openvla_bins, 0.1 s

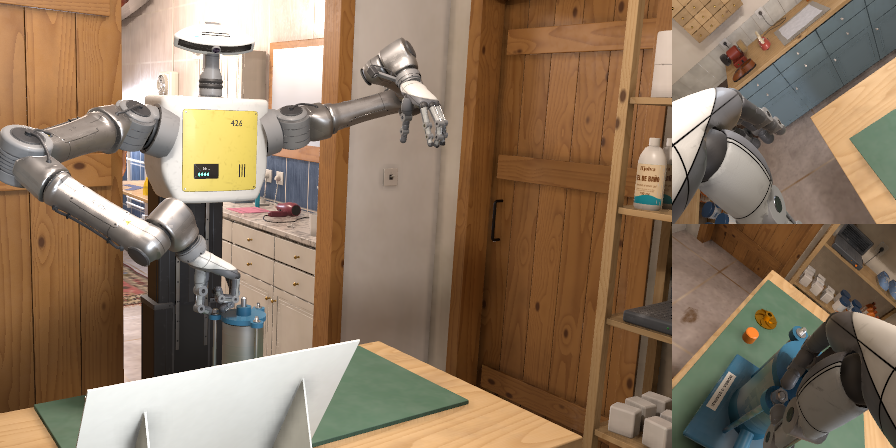R -255 188 1524, -4 99 16, 83 -6 56, 8, tips 17 33 122, 18 68 124, 7 47 80, -11 44 71. L 199 -208 1768, -4 99 17, -56 -16 81, 104, tips 9 10 133, 25 -112 135, 7 -113 135, -11 -113 131. Base. Camera 626, 4 -99 -16

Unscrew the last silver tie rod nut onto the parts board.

128 128 128 128 128 128 9 128 130 128 129 126 128 128 128 128 128 128 128 128 128 128 128 128 128 255 128 128 128 128 128 128 128 128 128 128 128 128 128 128 128
